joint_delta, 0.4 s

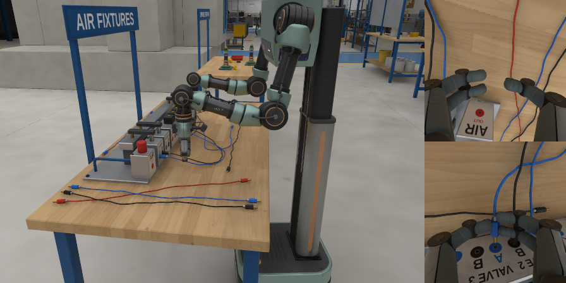R joints 5 0 98 14 -100 -77, 452 -181 41, 4 24 -97, 17 95 25, 6, tips 0 -13 130, 12 9 130, -12 11 131. L joints 9 12 100 12 -108 -86, 459 300 80, 0 0 -100, -4 100 0, 23, tips 0 21 129, 12 -20 130, -12 -20 131. Torso joints 811. Base. Camera 375 1413 584, -1 -93 -37, -100 2 -1

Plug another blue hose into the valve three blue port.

R501500492500509499494t500517487i500487492m500485491 L500500500500500500499t500500500i500500500m500499500 B500500500
